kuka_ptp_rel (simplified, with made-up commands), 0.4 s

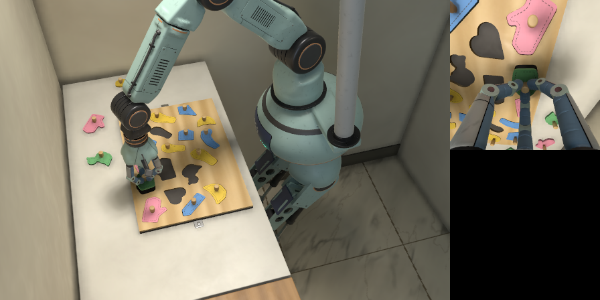R joints -17 31 106 -5 36 43, 446 140 48, -1 -1 -100, 92 -39 0, 8, tips 0 -12 146, 11 6 146, -10 6 146. Torso joints 268. Base. Camera 462 1026 1103, -18 -65 -74, -96 27 0

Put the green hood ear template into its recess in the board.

PTP_REL {A1 0.16, A2 0.65, A3 0.12, A4 0.42, A5 -0.91, A6 -0.70}
GRIP(0.0)
